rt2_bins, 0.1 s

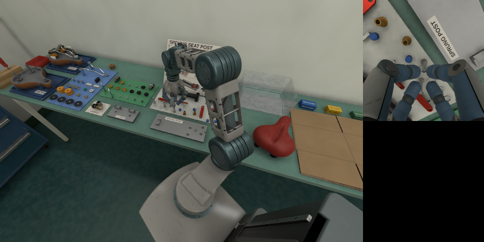R 476 -235 875, 0 0 -100, 74 67 0, 20, tips 0 -19 157, 20 0 157, 0 20 157, -20 0 157. Camera -3 115 1465, 47 -39 -79, -64 -77 0

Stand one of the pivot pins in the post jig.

0 127 128 120 128 128 128 224 128 128 128 128 128 128 128 128 128 128 128 128
